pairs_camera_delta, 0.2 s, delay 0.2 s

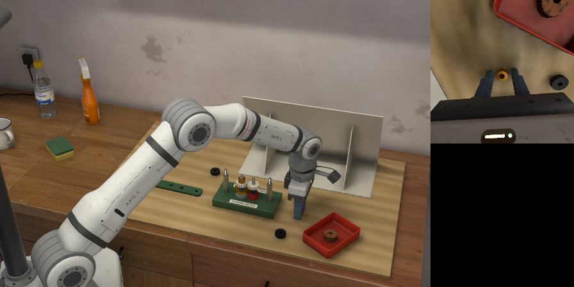R 235 186 1621, 2 83 55, -36 52 -77, 34. Base. Camera 1077, -2 -83 -55

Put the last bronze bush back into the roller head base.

position x=+0 y=+0 z=+0 rotation rx=+0.0 ry=+0.0 rz=+0.0 grip=-17 | base forward=+0 left=+0 turn_left=+0.0
